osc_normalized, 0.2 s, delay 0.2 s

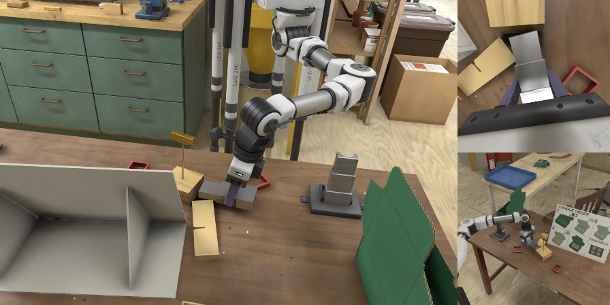R 734 -334 32, -11 -18 -98, -87 50 1, 52. Base. Camera 1378 -547 609, -79 24 -56, 26 96 5

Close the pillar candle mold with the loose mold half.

[0.108, 0.055, 0.011, 0.000, 0.000, -0.201, 0.23, 0.000, 0.000, 0.000]
